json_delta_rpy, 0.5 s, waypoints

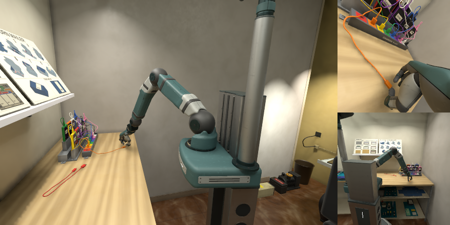R 488 -441 16, -4 -9 -99, 77 -63 3, 10, tips 17 29 106, 18 65 107, 6 43 74. Base. Camera 251 696 501, -6 -98 -20, -100 6 3

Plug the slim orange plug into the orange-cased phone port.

{"arm": {"position": {"x": 11.5, "y": 2.2, "z": -23.1}, "rotation": {"roll": 0.0, "pitch": 0.0, "yaw": 1.0}, "grip": 0.07, "thumb": {"thumb_x": 0.0, "thumb_y": 1.9, "thumb_z": 0.5}, "index": {"index_x": 0.1, "index_y": -2.2, "index_z": 0.6}, "middle": {"middle_x": 0.1, "middle_y": -0.1, "middle_z": 0.7}}}
